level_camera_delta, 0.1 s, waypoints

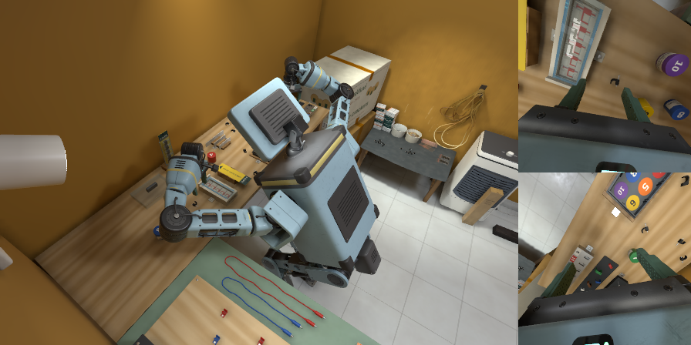R 172 821 1325, -1 100 -1, -96 -1 -28, 110. L -237 928 808, 1 100 1, -40 1 -92, 65. Base. Camera 1827, 2 72 70, 100 -3 0

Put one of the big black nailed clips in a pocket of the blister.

R500500500501498500500 L474512482501493501500 B500500500
